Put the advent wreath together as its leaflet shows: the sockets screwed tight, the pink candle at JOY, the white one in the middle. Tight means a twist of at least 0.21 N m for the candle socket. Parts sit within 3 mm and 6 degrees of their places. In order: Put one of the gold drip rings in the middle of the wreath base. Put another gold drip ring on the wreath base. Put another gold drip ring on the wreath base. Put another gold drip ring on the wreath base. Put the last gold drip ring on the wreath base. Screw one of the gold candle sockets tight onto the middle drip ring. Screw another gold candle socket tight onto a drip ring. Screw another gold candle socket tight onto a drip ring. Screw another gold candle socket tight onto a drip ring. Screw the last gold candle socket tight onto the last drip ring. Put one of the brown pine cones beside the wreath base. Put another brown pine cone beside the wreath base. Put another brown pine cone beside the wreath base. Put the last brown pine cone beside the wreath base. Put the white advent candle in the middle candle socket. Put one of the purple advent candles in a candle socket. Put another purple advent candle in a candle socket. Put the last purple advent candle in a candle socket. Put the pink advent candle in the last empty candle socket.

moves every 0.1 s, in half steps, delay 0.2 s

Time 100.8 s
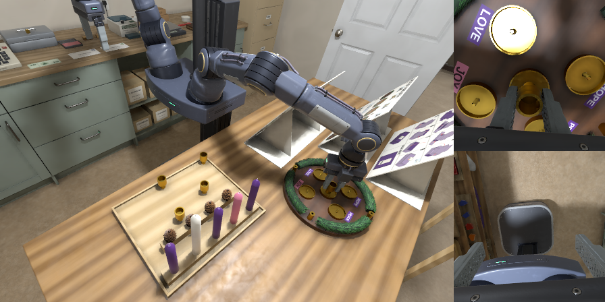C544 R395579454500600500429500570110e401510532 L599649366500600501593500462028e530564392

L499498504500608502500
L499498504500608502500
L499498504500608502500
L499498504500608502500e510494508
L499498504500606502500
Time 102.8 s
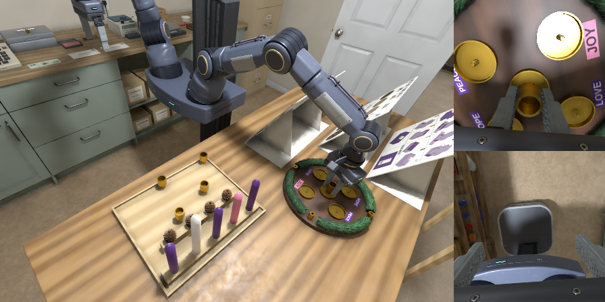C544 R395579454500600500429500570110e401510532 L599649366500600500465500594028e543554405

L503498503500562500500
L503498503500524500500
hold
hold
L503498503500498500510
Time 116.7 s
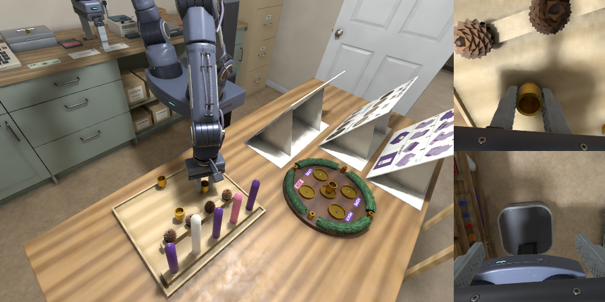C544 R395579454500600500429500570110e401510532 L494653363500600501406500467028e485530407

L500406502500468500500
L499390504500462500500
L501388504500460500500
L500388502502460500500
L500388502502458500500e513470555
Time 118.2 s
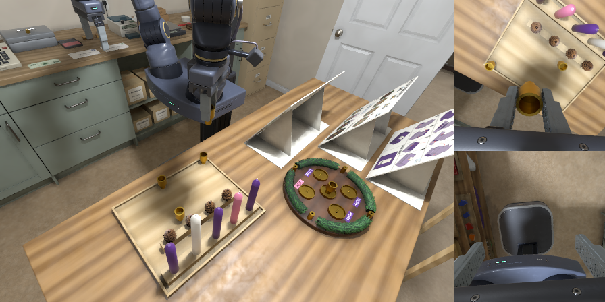C544 R395579454500600500429500570110e401510532 L496577361499600500474500403028e495511439

L578520430500454500500
L587528441500454500500
L595534466498452500500
L598536496498452500500
L595534527498454499500
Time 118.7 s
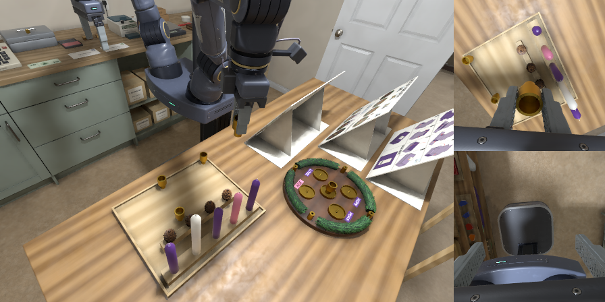C544 R395579454500600500429500570110e401510532 L514575344500600501522501402028e488522417

L594532550500454498500e516496507
L586530562500458500500e513490513
L583530565500460500500e517490512
L583530567500460498500e519492512
L586530568500458498500e522498505
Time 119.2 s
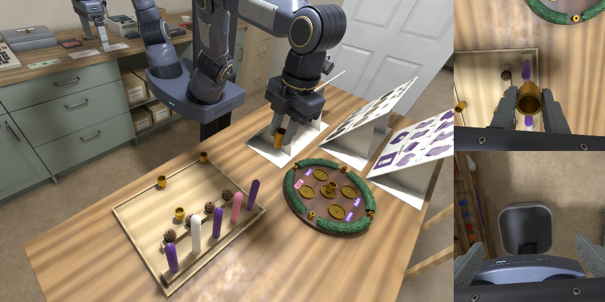C544 R395579454500600500429500570110e401510532 L537584349500600500557500418028e494523415

L584530569500460500500
L584530569500460500500
L583530567500460500500
L583528567500460498500
L583530567500460498500
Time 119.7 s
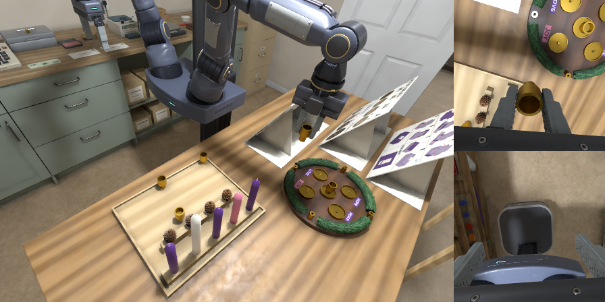C544 R395579454500600500429500570110e401510532 L561594368499600500585501448028e500523416

L583530565500458500500
L587532556500456500500
L591532540500454498500
L595532513500452498500
L596532482500452498500
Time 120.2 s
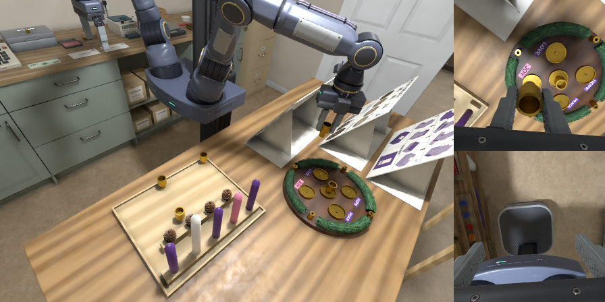C544 R395579454500600500429500570110e401510532 L583602384499600500599501484028e511529410

L588532455500454500500
L578528439500458500500
L567524435498464499500
L558520439498468499500
L546520450498472499500
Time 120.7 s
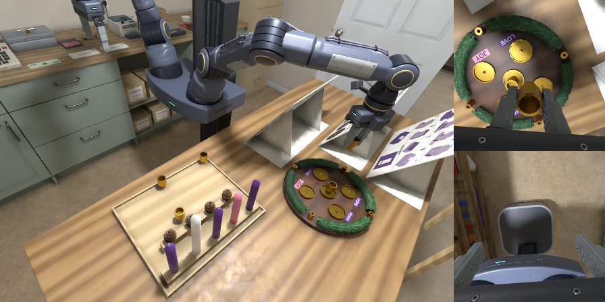C544 R395579454500600500429500570110e401510532 L607611378499600501596501526028e533551401

L531532464498474500500
L516534480498478500500
L506520490
L501504498500496498500
hold
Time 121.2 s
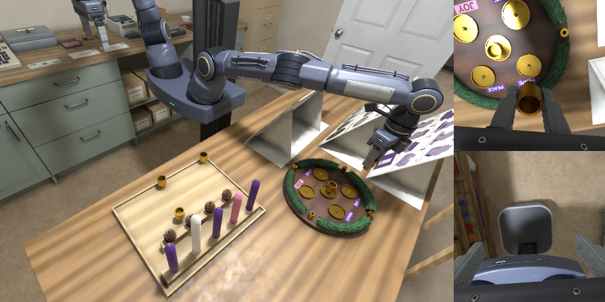C544 R395579454500600500429500570110e401510532 L619619367499600500587501550028e551568405

hold
hold
hold
hold
Le503496505
Le506490509
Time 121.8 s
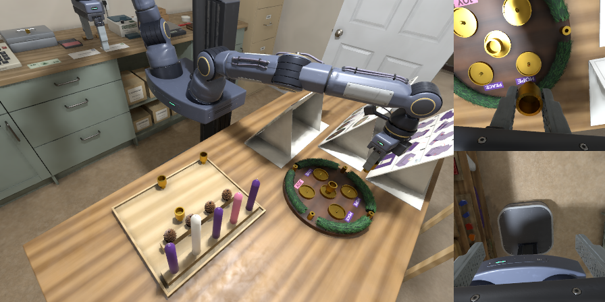C544 R395579454500600500429500570110e401510532 L619620366500600500586500552028e551568405

Le507488511
Le507488511
hold
Le509492512
Le512490516
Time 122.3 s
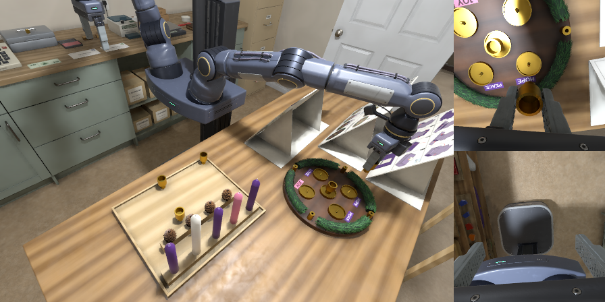C544 R395579454500600500429500570110e401510532 L619620366500600500586500551028e552566407

hold
Le509494512
hold
L499496502
hold
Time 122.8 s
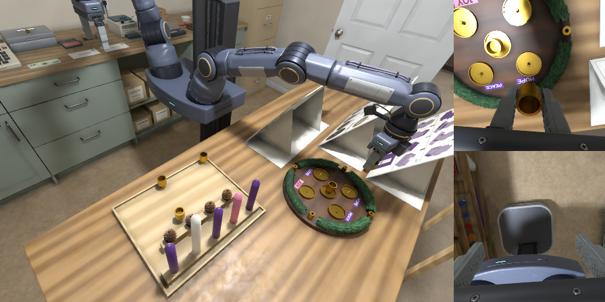C544 R395579454500600500429500570110e401510532 L619620366500600500586500551028e554563410

hold
hold
L499522502
L497548505
L497564505
L499562504
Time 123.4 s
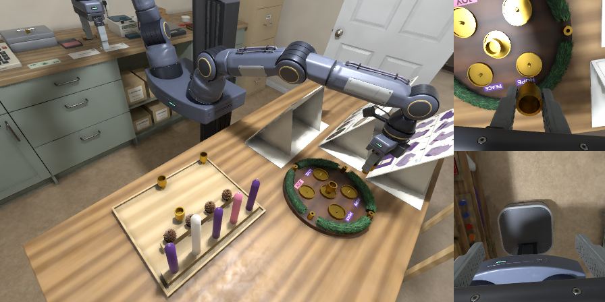C544 R395579454500600500429500570110e401510532 L619622366500600500586500551028e554563410

L499552502
L497536503
L497518503
hold
hold
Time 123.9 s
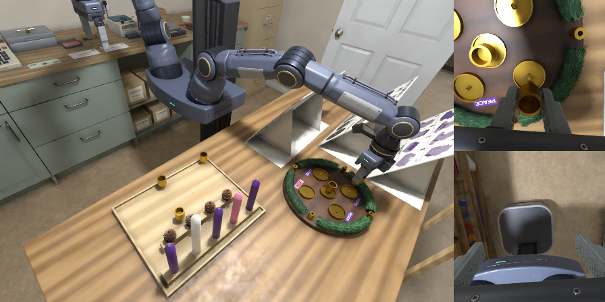C544 R395579454500600500429500570110e401510532 L618637367500600500586500551028e553566408

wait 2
L500512502
L500528502
L500532502
L499524502
L499516502
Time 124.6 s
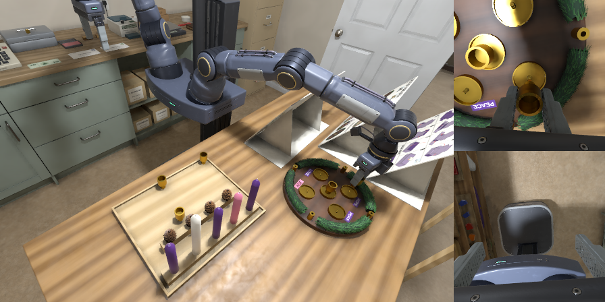C544 R395579454500600500429500570110e401510532 L618641367500600500586500551028e553567407

L499508502
hold
L499500502
hold
hold
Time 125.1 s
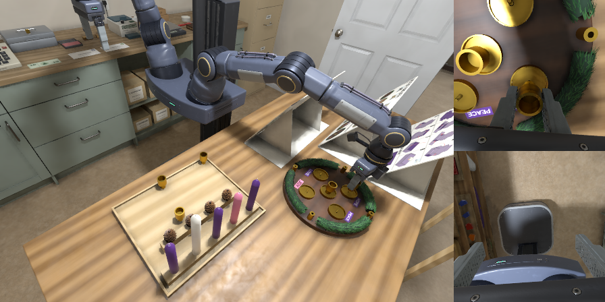C544 R395579454500600500429500570110e401510532 L618645367500600500586500551028e553569407

hold
L499502504
L499508504
hold
L500502502
hold
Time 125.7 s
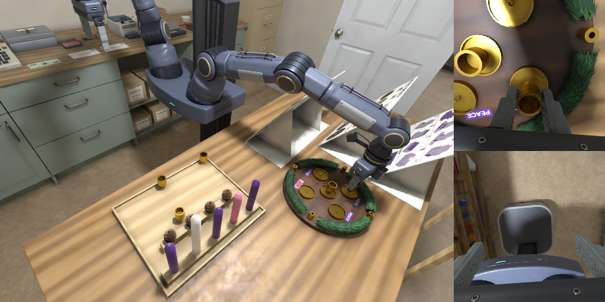C544 R395579454500600500429500570110e401510532 L618646367500600500586500551028e553569407

hold
L499506502
L499512502
L499510502
hold
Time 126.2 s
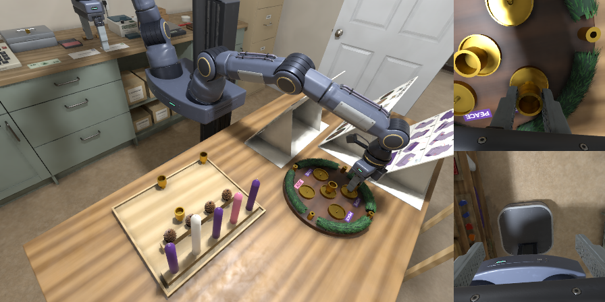C544 R395579454500600500429500570110e401510532 L618647367500600500586500551028e554570407

hold
L499502504500544500500
L499502504500588500500
L499502504500608500500e511496512
L499502504500608500500
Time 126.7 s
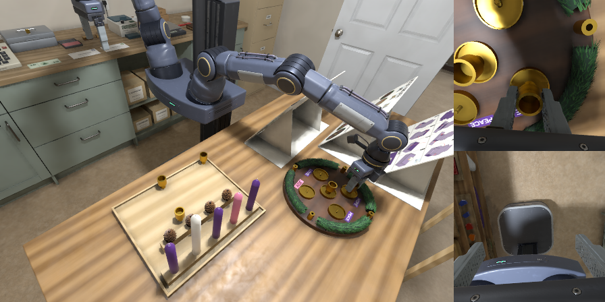C544 R395579454500600500429500570110e401510532 L618648367500600500595500532028e554571407

L499502504500610500500
L499502504500612498500
L499502504500610498500
L501502504500610500500
L501502504500612500500
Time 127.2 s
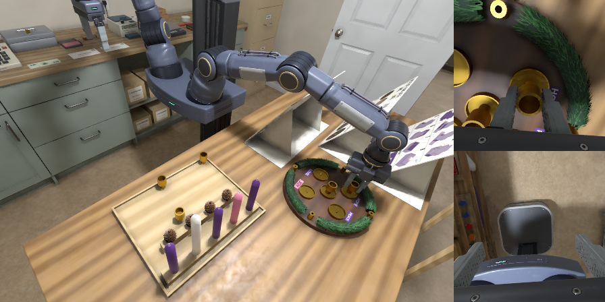C544 R395579454500600500429500570110e401510532 L618648367500600500579500439028e556569409

L501502504500610498500
L499502504500608500500
L499502502500610500500
L500502502500610500500
L501502504498608500500
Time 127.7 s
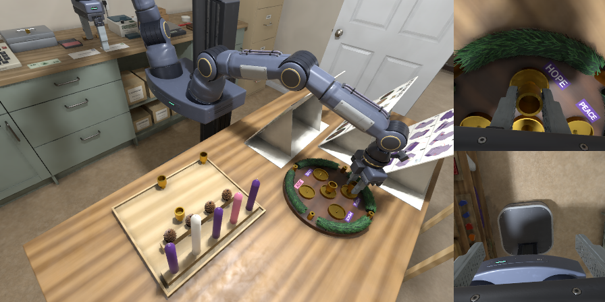C544 R395579454500600500429500570110e401510532 L618648367500600500491500400028e557569411

L501502504498608499500
L501502504500610500500
L499502502500610500500
L499502502498610500500
L499502502500610500500
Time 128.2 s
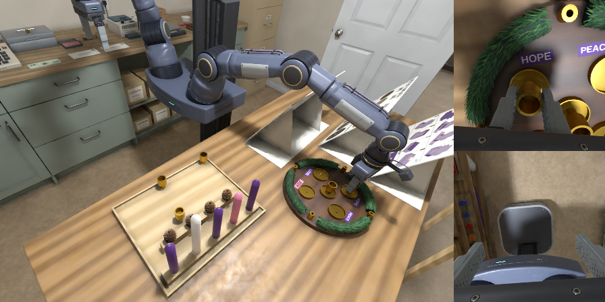C544 R395579454500600500429500570110e401510532 L618648367500600500412500453028e559569413

L501502504500608500500
L501502504498610500500
L501502504500610500500
L499502502500612500500
L499502502500610500500
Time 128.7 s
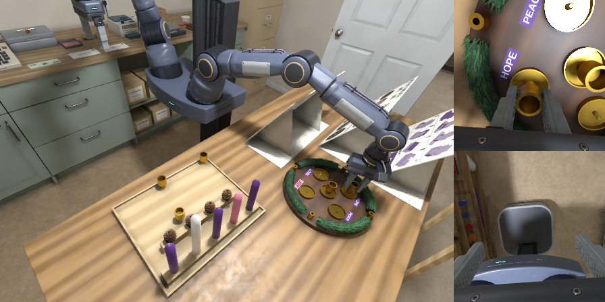C544 R395579454500600500429500570110e401510532 L618648367500600500413500549028e560569414

L499502502500608500500
L499502504500612500500
L499502504500610500500
L499502504500602500500
L499502504500564500500
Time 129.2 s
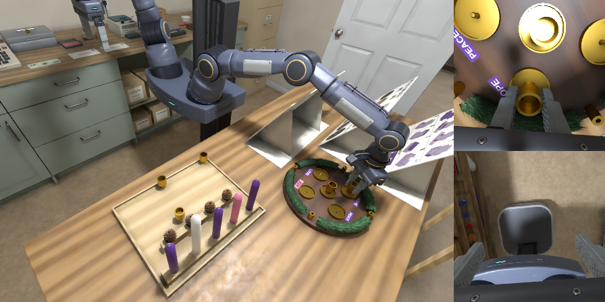C544 R395579454500600500429500570110e401510532 L618649367500600500485500599028e561569416

hold
hold
hold
L499502502500500500510
L499502502500500500508
hold
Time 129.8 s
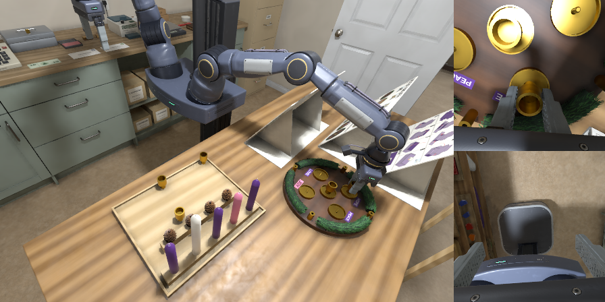C544 R395579454500600500429500570110e401510532 L618649367500600500532500595028e562569417

L500500502
L500498502500476500500
L499498502500434500500
L499498502498406500500
L499498502498394500500
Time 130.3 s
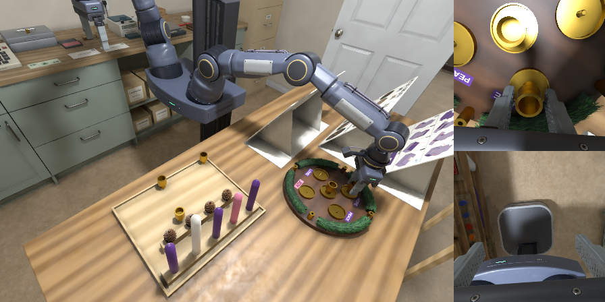C544 R395579454500600500429500570110e401510532 L618649367500600500520500598036e562570417

L499498502500390500500
L499496502500392500500
L500496502500390500500
L500498502500392500500
L499498502500392500500
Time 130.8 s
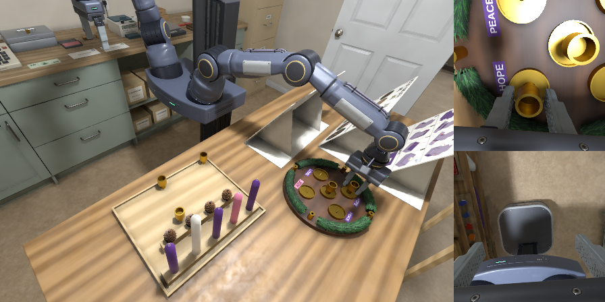C544 R395579454500600500429500570110e401510532 L618649367500600500431500572036e561568415

L499498502500392500500
L499496502500392502500
L499498502500392502500
L499498502500394500500
L499498502500392500500
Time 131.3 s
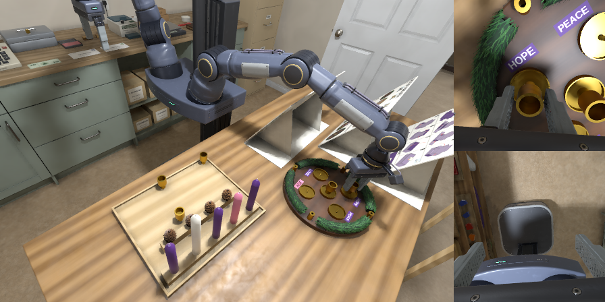C544 R395579454500600500429500570110e401510532 L618649367500600500402500481036e559569413

L499498502500392500500
L500498502500392500500
L500498502500394500500
L499498502498390500500
L499498502498392500500
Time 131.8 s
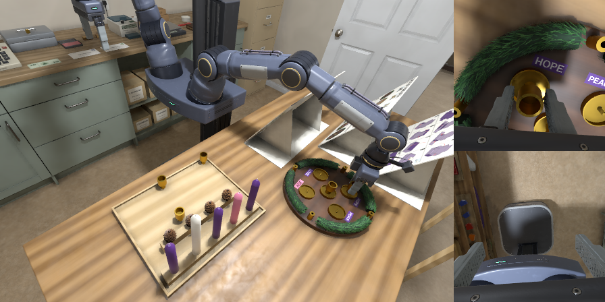C544 R395579454500600500429500570110e401510532 L619649367500600500462500408036e557569411

L499498502500392500500
L499498502500394500500
L499498502500394500500
L500498502500392500500
L500498502500394500500
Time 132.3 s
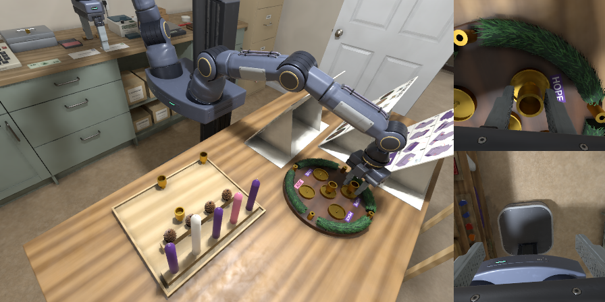C544 R395579454500600500429500570110e401510532 L618649367500600500557500418036e556569409

L499498502500392500500
L499498502500392500500
L499498502500416500500
L499498502498458500500
L499498502498490500500
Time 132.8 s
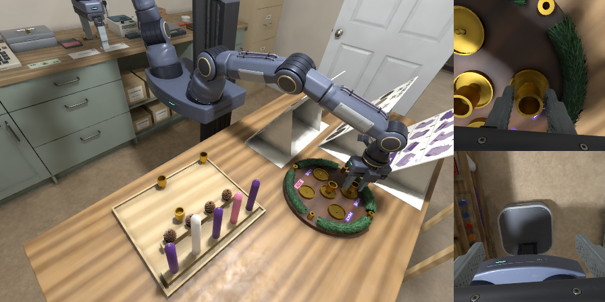C544 R395579454500600500429500570110e401510532 L618649367500600500600500501036e554570408

hold
L500498502
hold
L499498502500500500487
L499498502
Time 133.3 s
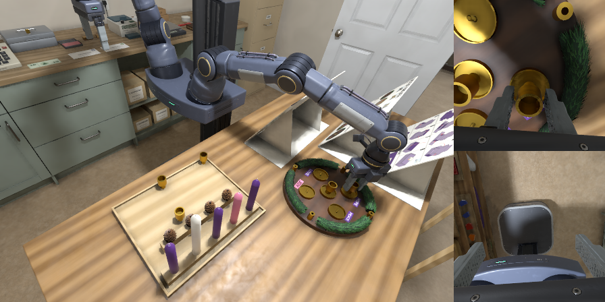C544 R395579454500600500429500570110e401510532 L618649367500600500599500511036e554570407

hold
hold
hold
hold
L500498502500524500500
L500498502500566500500
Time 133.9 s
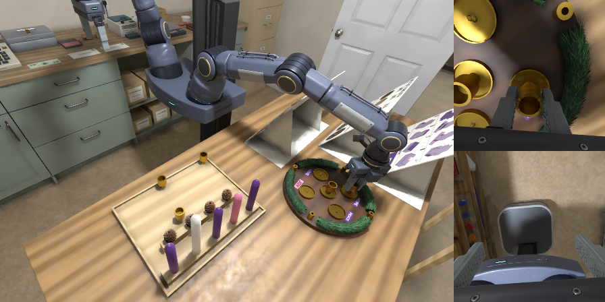C544 R395579454500600500429500570110e401510532 L618649367500600500599500511028e554570407

L499498502500596500500
L499498502500606498500
L499498502500608498500
L499498502500608500500
L499498502500608500500e509500512
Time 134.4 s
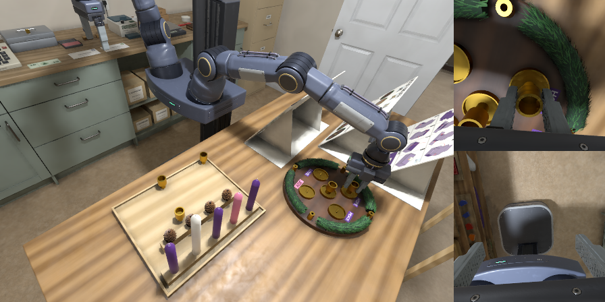C544 R395579454500600500429500570110e401510532 L618649367500600500583500444028e555570408

L499498502500606498500
L499498502500606500500
L499498502500608500500
L499498504500608500500
L499498504500608500500
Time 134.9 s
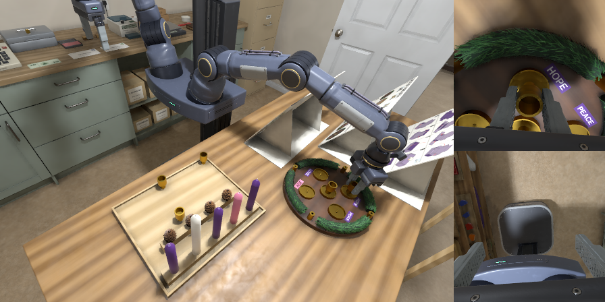C544 R395579454500600500429500570110e401510532 L618649367500600500498500400028e557569411

L499498504500606500500
L499498504500608500500
L499498504500608500500
L499498504500608500500
L499496504500608500500
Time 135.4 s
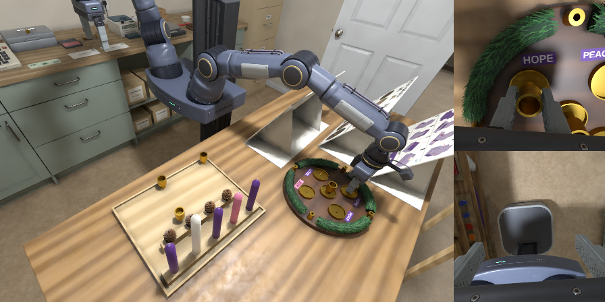C544 R395579454500600500429500570110e401510532 L618649367500600500415500447028e558569412

L499496504500606500500
L499496504500606500500
L499496504500608500500
L499496504500610500500
L501496504500608500500
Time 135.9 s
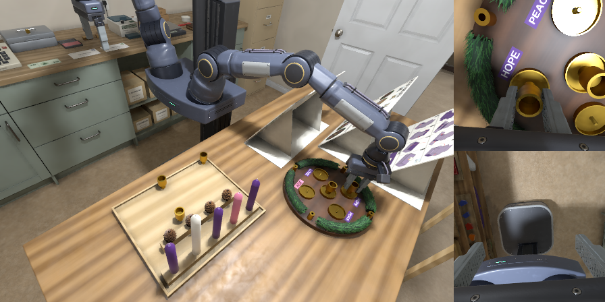C544 R395579454500600500429500570110e401510532 L618649367500600500409500542028e560569414

L501496504500606500500
L501496504498606500500
L501496504500606500500
L501496504500608500500
L501496504500582500500
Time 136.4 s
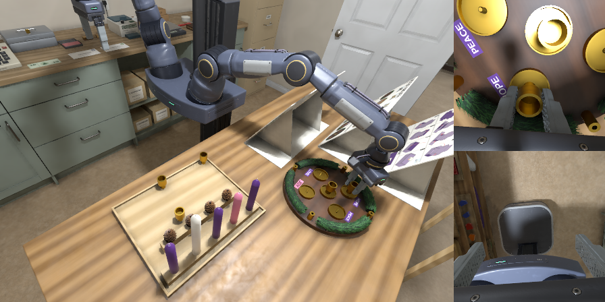C544 R395579454500600500429500570110e401510532 L618649367500600500485500599028e561569416

L500496502500544498500
hold
hold
L501496504500500500510
L501496504500500500508
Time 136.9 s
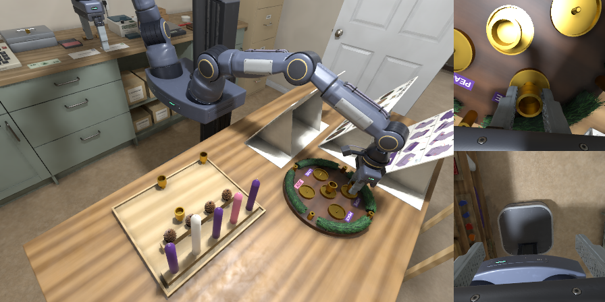C544 R395579454500600500429500570110e401510532 L618649367500600500533500595028e562569417

hold
hold
L499498502500492500500
L498500500500456500500
L496500501498416500500
